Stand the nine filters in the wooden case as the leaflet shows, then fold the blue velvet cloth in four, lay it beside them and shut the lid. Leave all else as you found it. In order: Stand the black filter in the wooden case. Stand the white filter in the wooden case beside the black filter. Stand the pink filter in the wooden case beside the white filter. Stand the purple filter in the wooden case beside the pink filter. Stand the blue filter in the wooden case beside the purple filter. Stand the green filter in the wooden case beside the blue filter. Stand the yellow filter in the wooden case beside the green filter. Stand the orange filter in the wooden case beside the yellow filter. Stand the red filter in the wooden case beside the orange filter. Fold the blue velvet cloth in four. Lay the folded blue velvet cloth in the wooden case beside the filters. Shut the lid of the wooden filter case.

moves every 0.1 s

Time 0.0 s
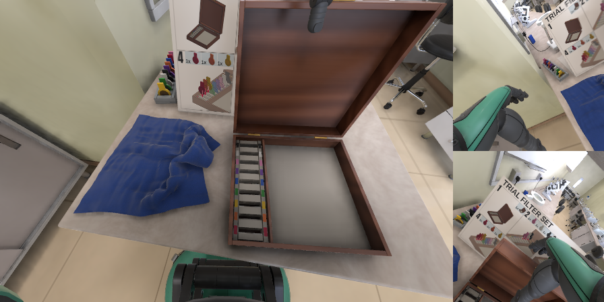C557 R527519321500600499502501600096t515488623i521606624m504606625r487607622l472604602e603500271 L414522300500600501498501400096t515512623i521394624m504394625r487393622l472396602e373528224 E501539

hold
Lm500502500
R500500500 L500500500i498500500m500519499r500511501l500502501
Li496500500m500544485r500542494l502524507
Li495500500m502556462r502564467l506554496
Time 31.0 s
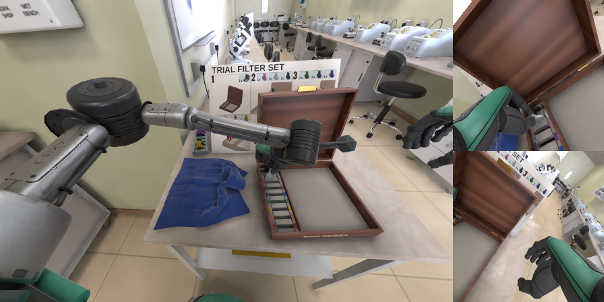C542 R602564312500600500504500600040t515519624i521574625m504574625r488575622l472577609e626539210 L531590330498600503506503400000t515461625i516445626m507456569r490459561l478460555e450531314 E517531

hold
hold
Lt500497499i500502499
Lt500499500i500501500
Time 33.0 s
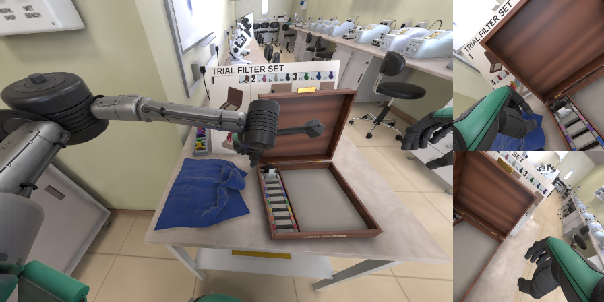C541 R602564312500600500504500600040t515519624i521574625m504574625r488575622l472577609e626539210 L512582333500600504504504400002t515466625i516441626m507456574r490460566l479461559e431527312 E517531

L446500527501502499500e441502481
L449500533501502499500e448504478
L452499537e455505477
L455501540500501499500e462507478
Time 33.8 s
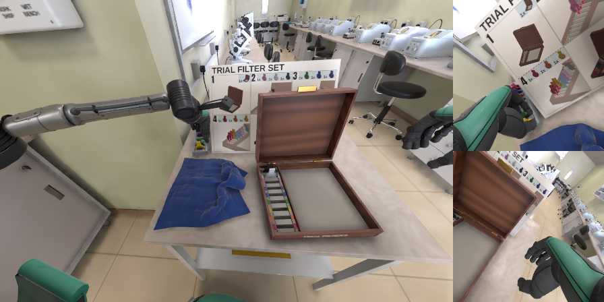C542 R602564312500600500504500600040t515519624i521574625m504574625r488575622l472577609e626539210 L477582365503600505499505400002t515466625i516441626m507456574r490460566l479461559e400530298 E517531

L472500553501501499500
L475500555501502499500
L480500554e513500510
L486500550502501499500e517500513
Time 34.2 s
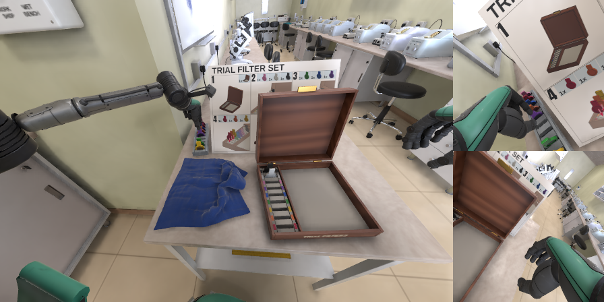C542 R602564312500600500504500600040t515519624i521574625m504574625r488575622l472577609e626539210 L468582387504600505497505400002t515466625i516441626m507456574r490460566l479461559e403531299 E517531

L491500545e521500515
L494501543501501499500e524502516
L497500543e529502517
L498503541501501499500e532506518
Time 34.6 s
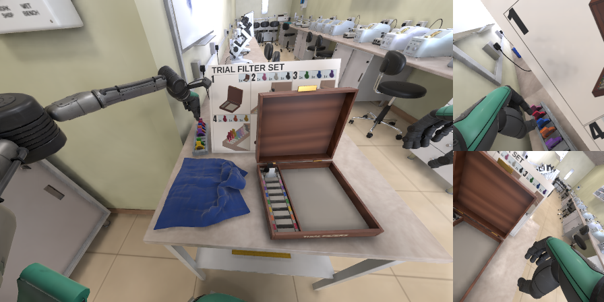C542 R602563312500600500504500600040t515519624i521574625m504574625r488575622l472577609e626539210 L464582404505600505496506400002t515466625i516441626m507456574r490460566l479461559e412532305 E517531

L500505534e529506514
L500511523
L501511512
L501507504
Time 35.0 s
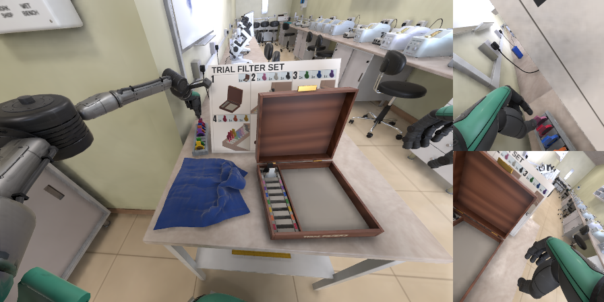C542 R602564312500600500504500600040t515519624i521574625m504574625r488575622l472577609e626539210 L464585413506600506496506400002t515466625i516441626m507456574r490460566l479461559e421534310 E517531

hold
hold
hold
L501505499
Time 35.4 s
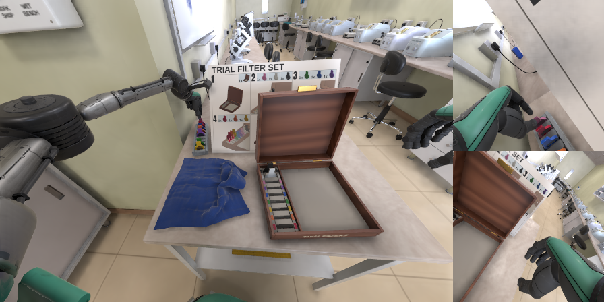C542 R602564312500600500504500600040t515519624i521574625m504574625r488575622l472577609e626539210 L464585413506600507496507400002t515466625i516441626m507456574r490460566l479461559e421534310 E517531

L501510499
L501512499
L501510500
hold
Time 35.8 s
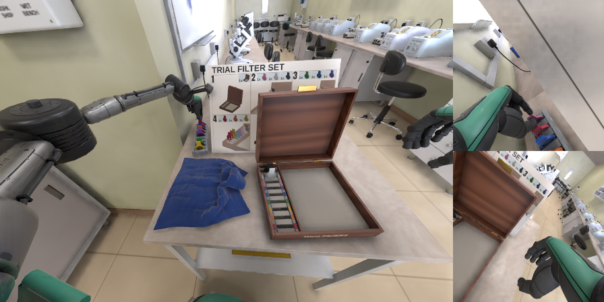C542 R602564312500600500504500600040t515519624i521574625m504574625r488575622l472577609e626539210 L465590413506600506496507400002t515466625i516441626m507456574r490460566l479461559e421536310 E517531

hold
hold
Lt500496500i500504500
Lt500494500i501506500
Lt500494500i501507500
